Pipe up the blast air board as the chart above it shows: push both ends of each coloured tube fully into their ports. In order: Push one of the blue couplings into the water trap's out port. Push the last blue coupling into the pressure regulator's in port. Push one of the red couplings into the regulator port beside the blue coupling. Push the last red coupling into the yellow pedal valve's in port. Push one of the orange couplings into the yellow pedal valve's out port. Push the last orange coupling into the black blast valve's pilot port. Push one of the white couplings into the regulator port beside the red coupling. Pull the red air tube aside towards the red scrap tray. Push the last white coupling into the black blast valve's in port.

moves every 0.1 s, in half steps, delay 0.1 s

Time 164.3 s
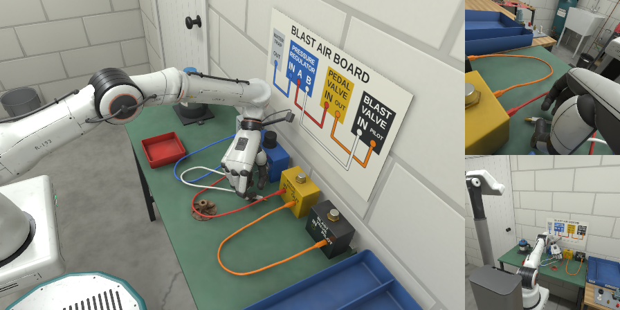C542 R522692420527594480442499419008t524545654i525588656m509562605r486557594l469555585e438600409

R503526499
R501524498
R498512499
R496508499t500499501i499501501
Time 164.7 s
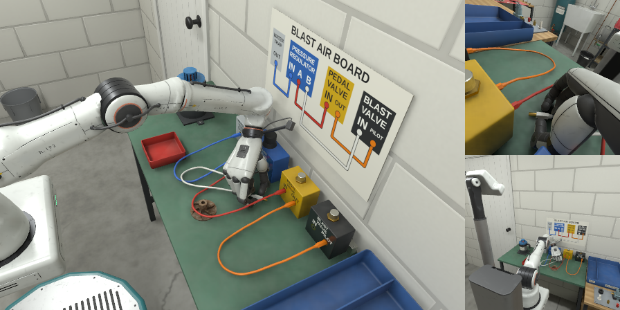C542 R523698419527594480441500419007t525546654i525588656m509562605r486557594l469555585e440606409

hold
R496508499500500500500t499498502
Ri499502502
hold
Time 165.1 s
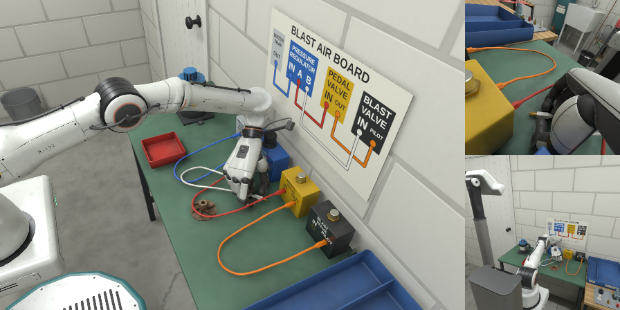C542 R523698419528594480441500419007t525546654i525587656m509562605r486557594l469555585e440605409

Rt500501502i500499502
R496506499t500504501i500496501
R494506500
Rt499503500i500495500
R496506499t499502501i500496501
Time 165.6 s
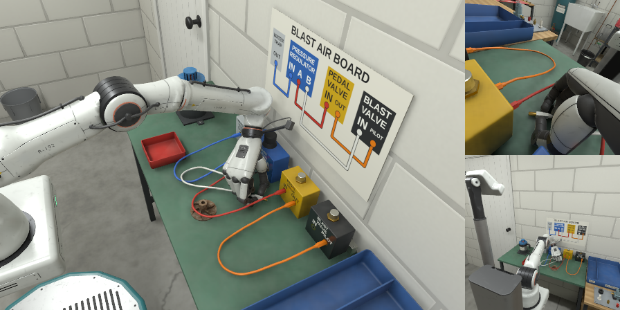C542 R523698420528594480441500419002t526550654i525584656m509562605r486557594l469555585e439605409

Rt499502501i501496501
Rt499499500i500499500
Rt499502498i500497498m500500497r500500497l501501497
Rt500506497i501494497m500499495r500500496l501501496
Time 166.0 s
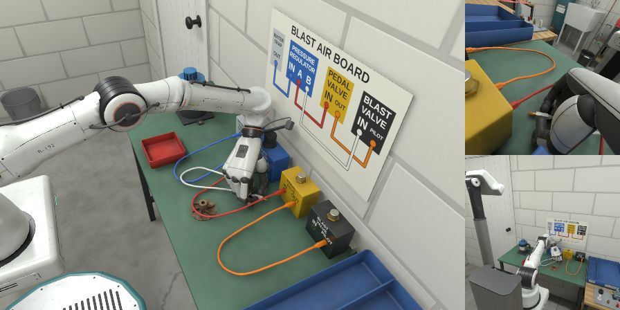C542 R523698420528594480441500419000t525550654i526581656m509562605r486557594l469555584e439605409

R494500498i501494497r500500496
R493492495t500508497i501493497m500500495r500500496l501501496
R491484495t500508497m500500495r500500496
R491478495t500505498i500497499m500500496r500501496l501501497
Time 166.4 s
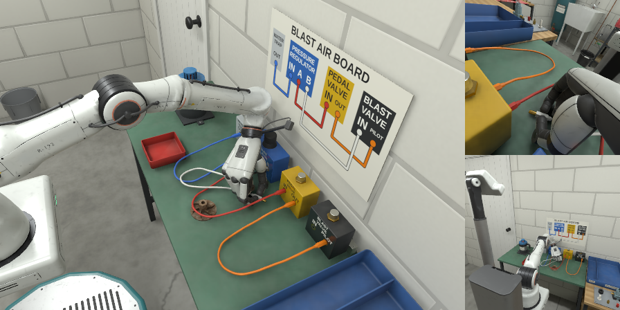C542 R522697419528594480441500419000t525552653i526579655m509562598r486557588l470557579e439603409

R489474496t500502500i500499500m500500496r500501496l500501497
R489470494m500500496r499501496l500501497
R489470494t500503499i500497499m500501496r499501496l500501497
R491472495t500504499
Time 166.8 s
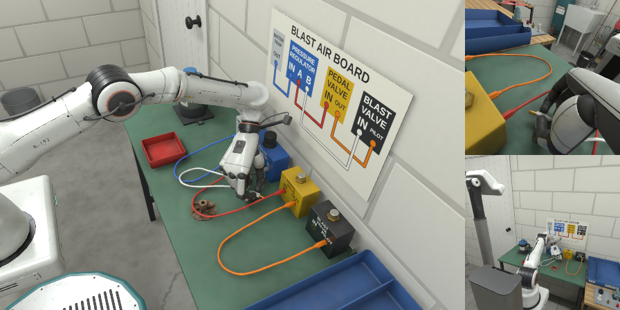C542 R520692418528594480441500419000t525552654i526579656m509561593r486558583l470558575e438597408

R493482495m500502498r500502498
Rl500500499
hold
Ri501496499
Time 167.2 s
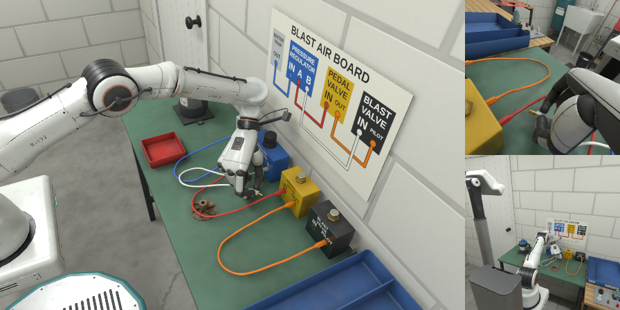C542 R519689418528594480441500419000t525553654i526580656m509564590r486560581l469559573e437594408

R498494499
R496468501
R492438504
R490414503t501504498i500496498
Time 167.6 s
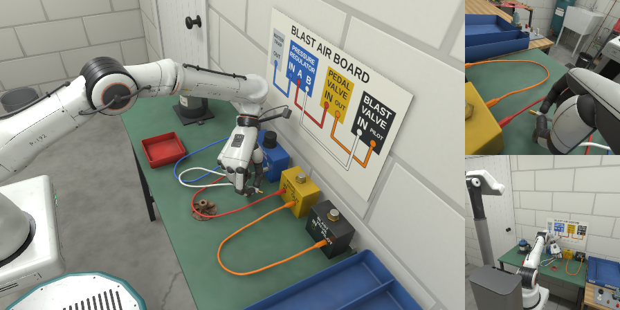C542 R519685418528594480441500419000t525553654i526579657m509564590r486560581l469559573e436592407

R489406502t501505498i501495498r499501499
R489398502t501506497i501494497m500500499
R490398503t501507497i501493496
R494396500t501508497i501492496
